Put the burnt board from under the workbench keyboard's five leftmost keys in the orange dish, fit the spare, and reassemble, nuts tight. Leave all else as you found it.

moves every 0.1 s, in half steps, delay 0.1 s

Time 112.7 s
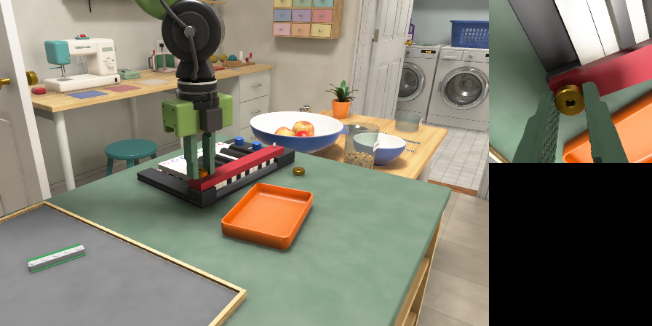C522 R482573398500600500570500572024e401427401

R500500500500424500500
R500500500502448500500
R500500500500480500500
R500500500500496500500
hold
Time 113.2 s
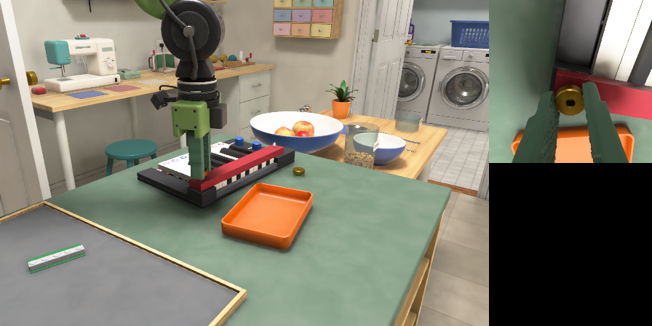C522 R482573398501600500524500597024e401427401

hold
R500482500
R498468498500504500500
R484472486500524500500
R472488474500546502500
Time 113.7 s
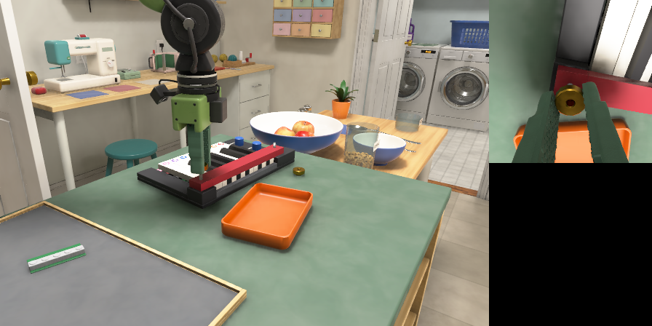C522 R481569398501600500524500597024e399425401

R466500466500562502500
R466510468500570500500
R470524470500572500500
R478536476500572500500
R484546484498570502500
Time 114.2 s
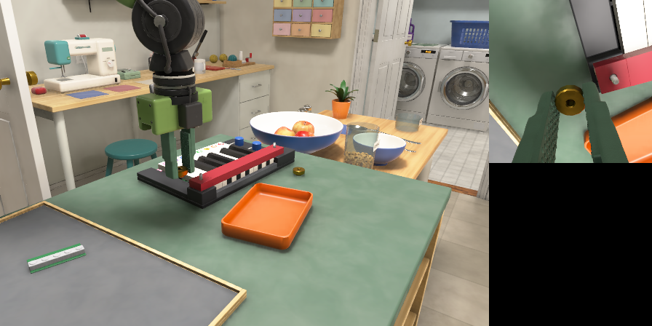C522 R473570390500600500573500568024e394422397

R488546490498566500500
R494546492500554500500
R496542494500540500500
R498534498500522500500
R498524502
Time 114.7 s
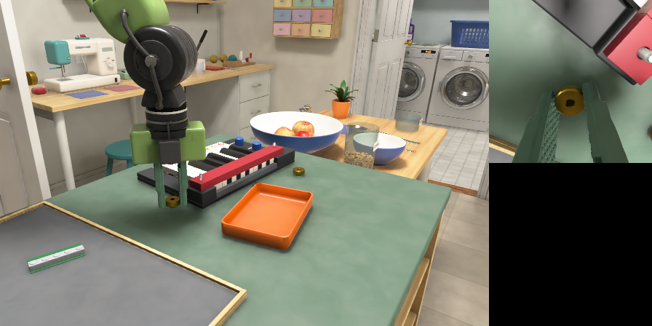C522 R470583387500600500598500519024e401427394

R500514500
hold
hold
hold
R500500500500500500512
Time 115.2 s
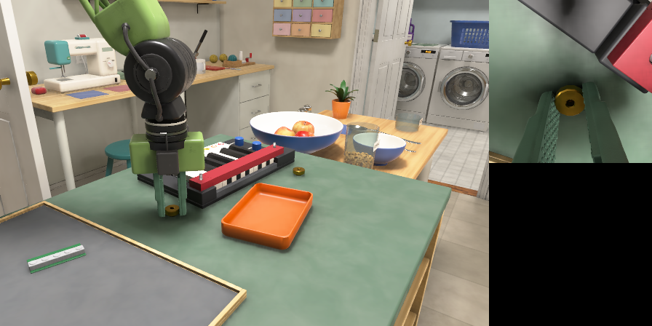C522 R470586387500600500599500516024e403429394

hold
hold
hold
R502490500
R502470500
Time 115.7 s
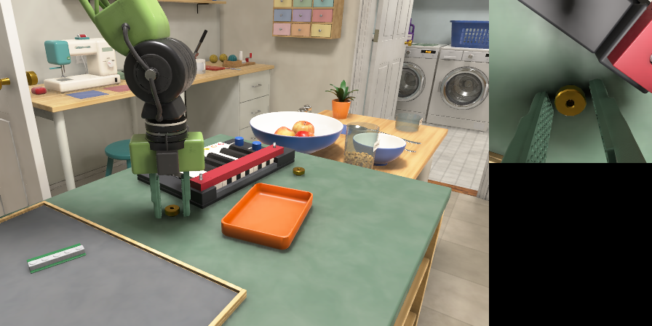C522 R470586387500600500599500516036e403429394

R504442506500510500500
R512418516500526500500
R534422540500542500500
R563448569500554500500
R585478591500558500503
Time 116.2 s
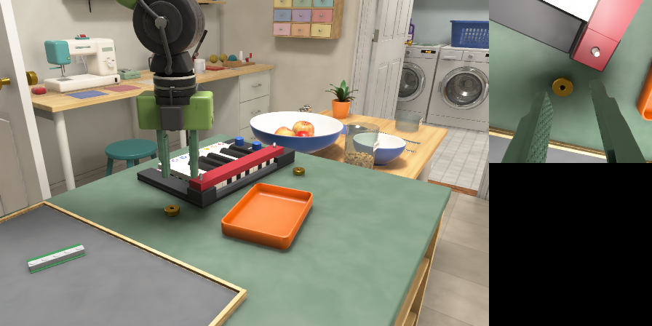C522 R476569393500600500600500492036e395423397

R591492599500560500500
R589502599500560500500
R587510597500558500500
R571520579502544500500
R545532550502524498500
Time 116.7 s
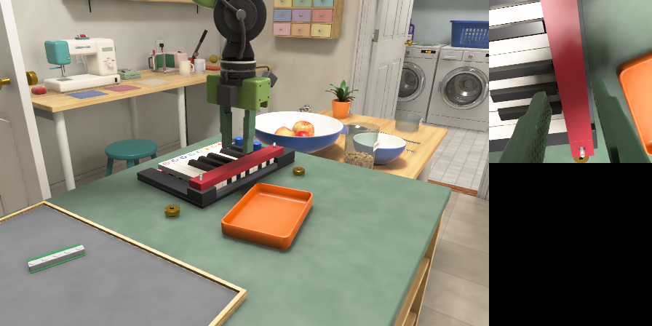C522 R499568420499600499581500441039e407432412

R520526522
R506512506
R500504500500500500500
hold
hold
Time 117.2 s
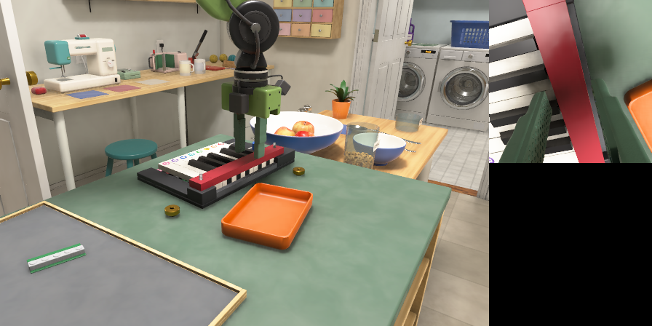C522 R503572424500600500577500436039e413437416

R500504498
R500508498
R500520500
R500526500
R500522500
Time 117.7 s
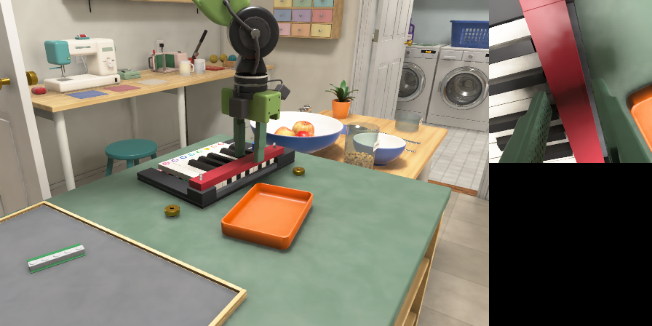C522 R503575424500600500577500436039e414438416

R500508500500500500481
hold
hold
hold
R500500500
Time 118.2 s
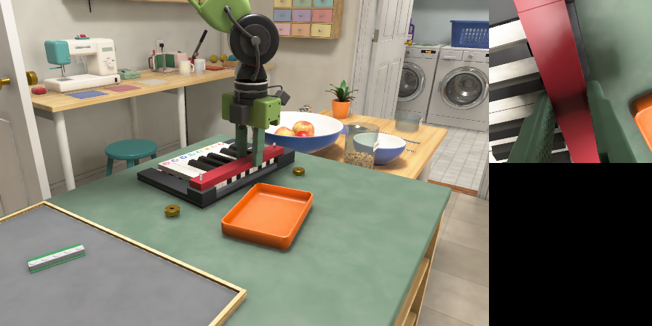C522 R503577424500600500577500436029e416440416

hold
hold
hold
R500486500
R500470500
R500456500
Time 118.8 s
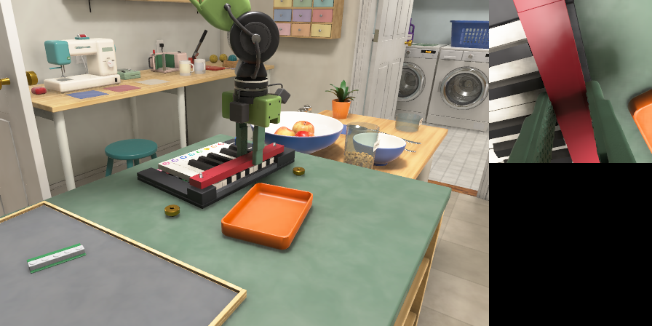C522 R503575424500600500577500436029e415439416

R506454496
R538462482500498500500
R574476463500496500500
R599496449500494500500
R611506445500492500500
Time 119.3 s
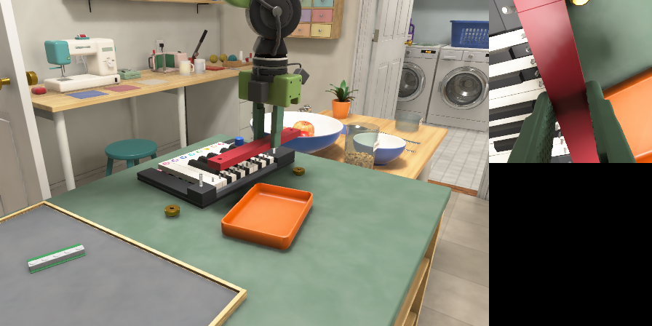C522 R514566419499600500578500437029e416439413

R615520443500490500500
R613536445500490498500
R601550451500492498500
R584562459500494498500
R556562473500496498500
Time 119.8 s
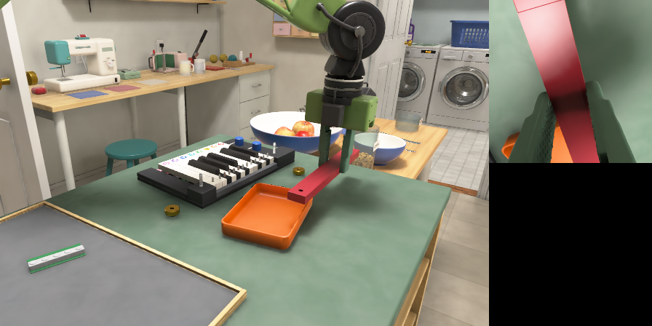C522 R544574405499600500583501444029e437462405

R530552486
R512538494
R502528498
R498512500
hold
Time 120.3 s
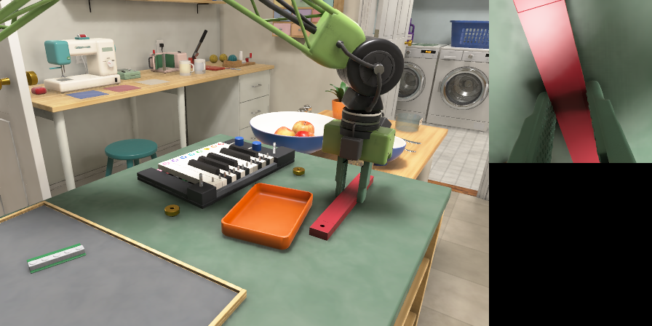C522 R550586402500600500584500445029e445474403

R500502502
R500502502500498500500
hold
hold
R500502500500500500512
hold
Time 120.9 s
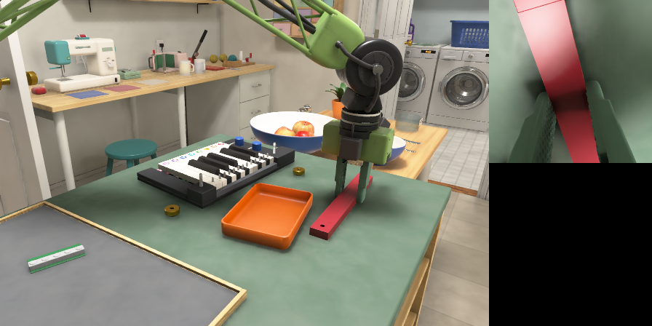C522 R550586402500600500584500446029e445474403

hold
hold
R500496500
R500478500
R496458502500498500497
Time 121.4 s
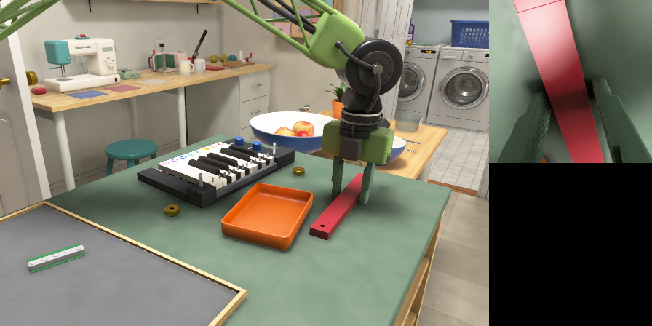C522 R550585402500600500584500446041e445474403

R480448516500482500500
R460450534500462500494
R441460551500446500500
R429470559500436500496
R425480565500432500500
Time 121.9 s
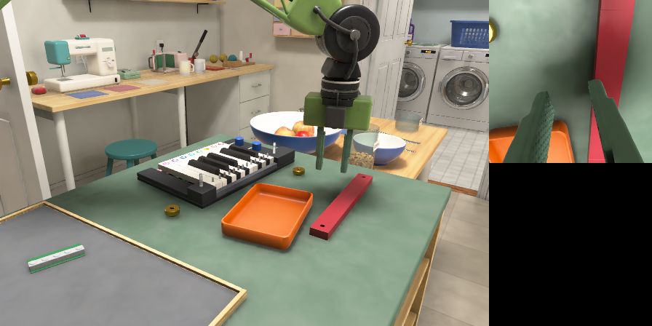C522 R539573410500600500597500475032e436462407

R425486565500432500495
R423492565500432502500
R423496565500432502496
R423498567500432502500
R423502565500434500496
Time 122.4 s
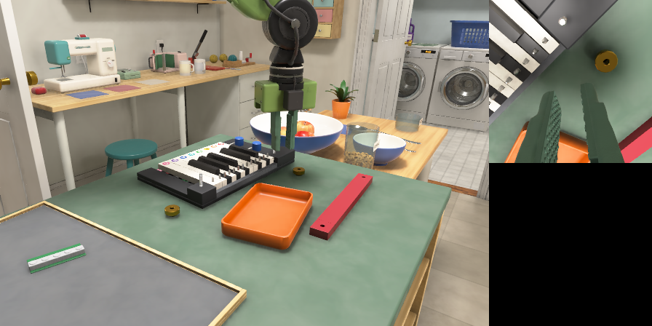C522 R518571428500600500592500539021e422446417

R425508563500436500500
R431512559500444502500
R450516545500466502500
R470518524
R488512510
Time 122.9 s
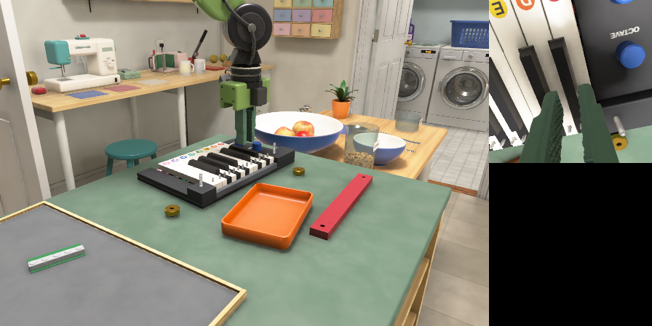C522 R501573443500600500564500577017e412438426

hold
R500500500500500500500
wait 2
R500502500
R500508500
R500516500
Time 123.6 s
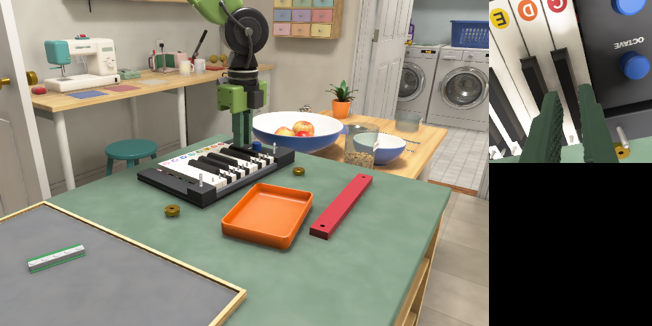C522 R500575443500600500564500577017e412438427

R500522500
R500518500
R500510500500500500483
hold
hold
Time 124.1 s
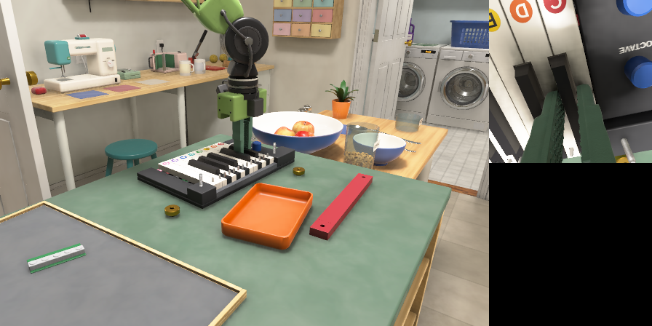C522 R500579443500600500564500577012e414440427

hold
hold
hold
hold
hold
R500488500
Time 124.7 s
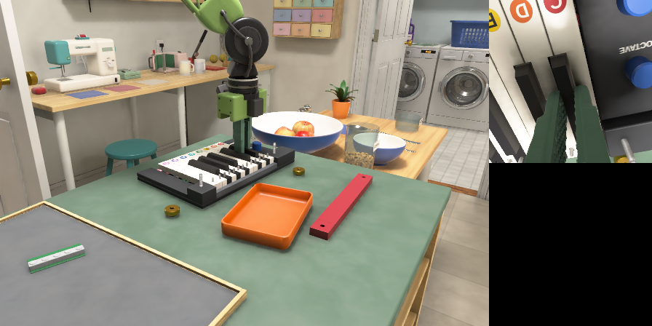C522 R500579443500600500564500576010e414440427

R500476500
R500464500
R504462494
R526468470
R551480443
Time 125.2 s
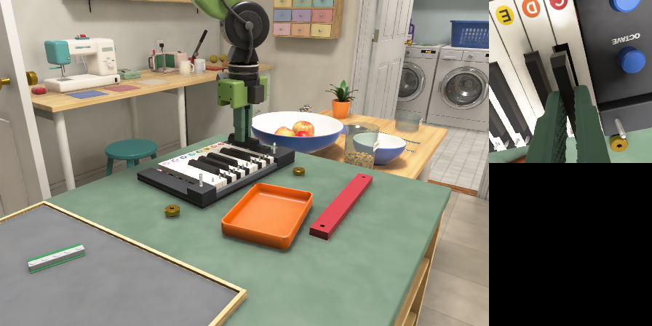C522 R501571442500600500564500577010e411437426

R569494423
R575502415
R571526419
R559548433
R538556460
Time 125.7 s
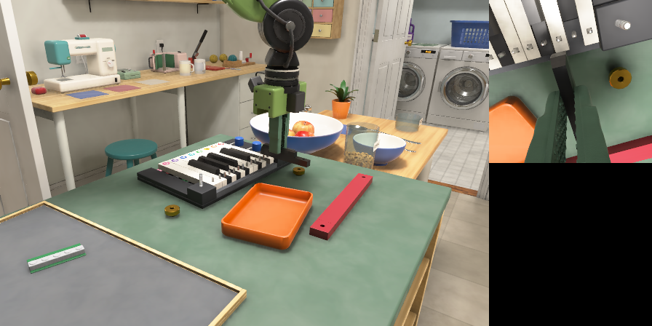C522 R519573422500600500564500577010e421445415

R516554482
R502540496
R500528498
R500512500
hold
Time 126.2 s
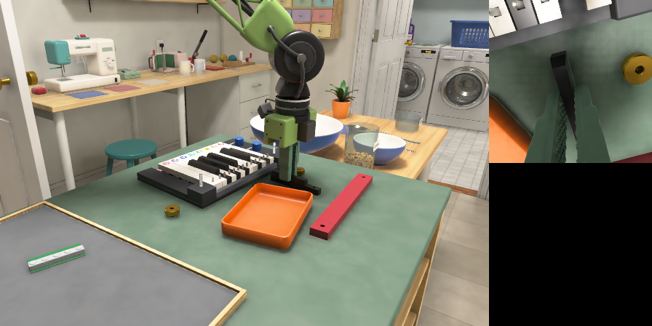C522 R523584418500600500564500577010e429453412

hold
R500502500500502500510
R500502500500502500508
R500502500500500500500
hold
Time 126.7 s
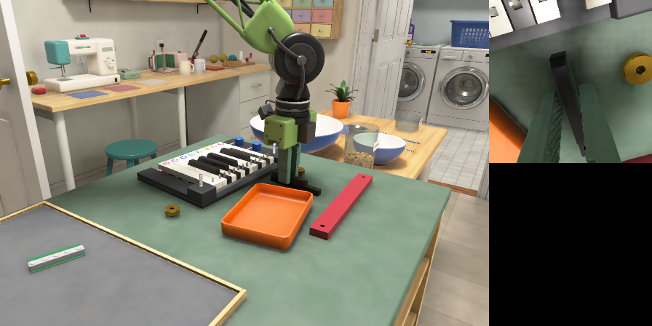C522 R523584418500600500565500576019e429453412

R500490500
R500472500
R488458510
R466452526
R440458545
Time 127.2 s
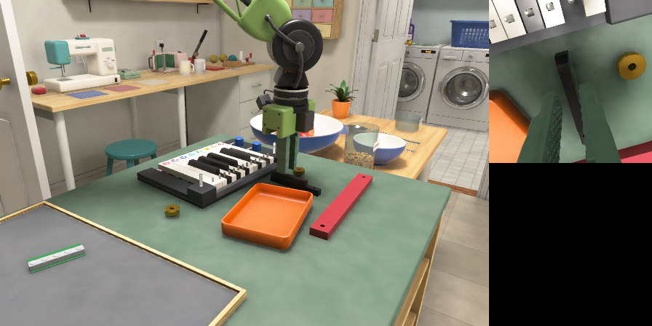C522 R521578419500600500565500576019e427450413

R423472559
R417486565
R417496561
R431504549500498502500
R456512532
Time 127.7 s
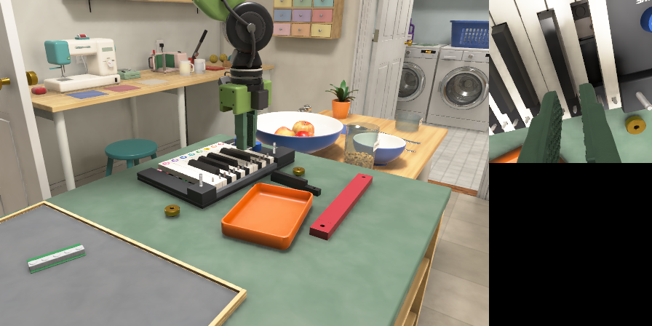C522 R500573435501600500565500576019e412437421

R478512516
R492506506
R498500502
hold
hold
R500504500
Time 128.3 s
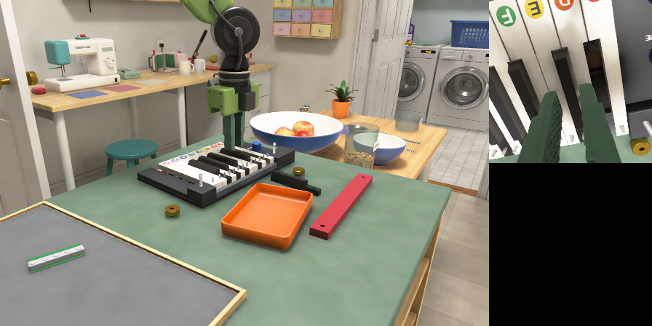C522 R495574438500600500564500577019e410435424

R500508500
R500516500
R500522500
R500518500
R500508500500500498482
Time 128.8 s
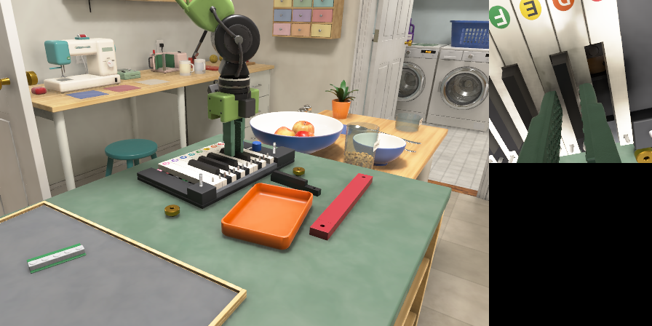C522 R495578438500600500564501577019e411437424

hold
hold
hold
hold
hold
